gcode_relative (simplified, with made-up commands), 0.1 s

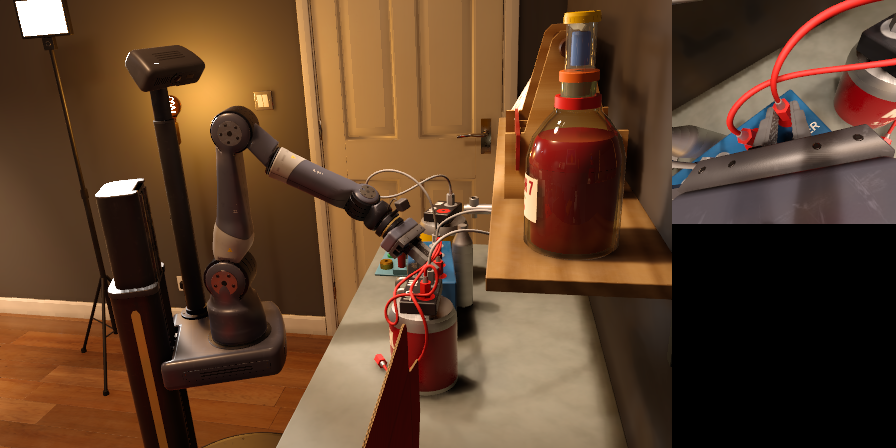R 528 -203 175, 61 -53 -59, -65 -76 0, 20. Base. Camera 171 -1407 733, 11 94 -34, 99 -14 -8

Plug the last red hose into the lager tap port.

G91 G1 X-0.3 Y0.1 Z-3.8 A0.0 B0.0 C0.0 S0.2
